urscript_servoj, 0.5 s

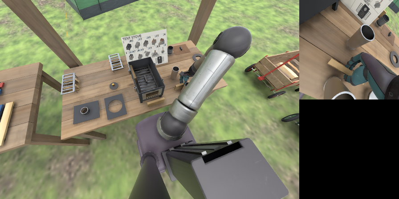R joints 56 48 11 99 10 22 -58, 394 -319 58, -36 0 -93, 93 -1 -36, 19, tips 15 30 125, 24 64 126, 6 64 126, -10 40 66, -21 39 59. Torso joints 597. Base. Camera 0 132 801, 41 -14 -90, -32 -95 0
servoj([0.9850, 0.8455, 0.1952, 1.7353, 0.1674, 0.3905, -1.0063])
rq_move(204)
set_thumb([0.015, 0.030, 0.125])
set_index([0.024, 0.064, 0.126])
set_middle([0.006, 0.064, 0.126])
set_ring([-0.010, 0.040, 0.066])
set_little([-0.021, 0.039, 0.059])
set_torso([0.597])
set_base([0.000, 0.000, 0.0000])

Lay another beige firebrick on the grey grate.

servoj([0.9850, 0.8428, 0.1951, 1.7357, 0.1674, 0.3928, -1.0059])
rq_move(255)
set_thumb([0.018, 0.058, 0.114])
set_index([0.022, 0.048, 0.121])
set_middle([0.006, 0.052, 0.120])
set_ring([-0.010, 0.040, 0.063])
set_little([-0.021, 0.039, 0.056])
